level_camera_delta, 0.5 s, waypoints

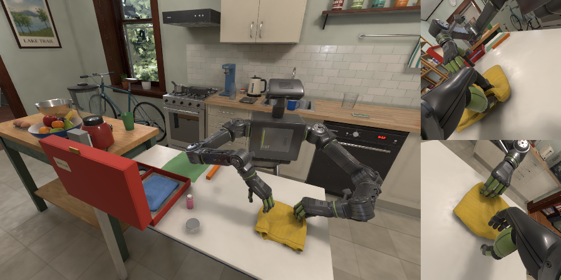R 209 597 591, -5 100 2, 87 5 -48, 48, tips 15 15 124, 21 79 125, 4 78 125, -13 79 122, -28 81 109. L 384 644 571, -33 93 18, 81 38 -45, 2, tips 15 -35 124, 21 -52 126, 6 -52 126, -13 -45 120, -28 -49 109. Base. Camera 1469, 0 45 89, 100 -1 0

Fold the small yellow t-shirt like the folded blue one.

R513495484501500501504t500498500i500502500m500502500r500502500l500502500 L499500500500500500498t506458476i496528484m498514492r501503498l500499500 B500500500
